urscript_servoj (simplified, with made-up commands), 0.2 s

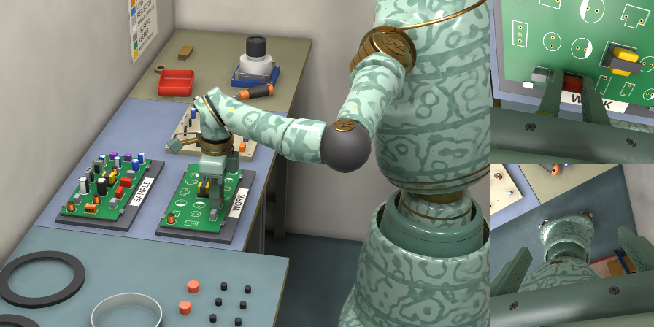R joints 145 36 -89 113 -94 123 -142, 402 -129 301, 0 0 -100, 0 -100 0, 110. L joints 135 101 -124 118 116 -106 64, 381 488 24, 0 0 -100, 21 -98 0, 23. Torso joints 179. Base. Camera -228 1787 953, 33 -80 -51, -92 -39 1
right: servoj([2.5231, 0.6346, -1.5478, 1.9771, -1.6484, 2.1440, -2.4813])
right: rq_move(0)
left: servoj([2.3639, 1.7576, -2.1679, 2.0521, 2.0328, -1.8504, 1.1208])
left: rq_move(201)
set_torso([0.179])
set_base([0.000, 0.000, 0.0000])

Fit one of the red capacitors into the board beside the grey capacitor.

left: servoj([2.3558, 1.7550, -2.1828, 2.0483, 2.0103, -1.8197, 1.1070])
left: rq_move(255)
set_base([0.000, 0.000, 0.0001])
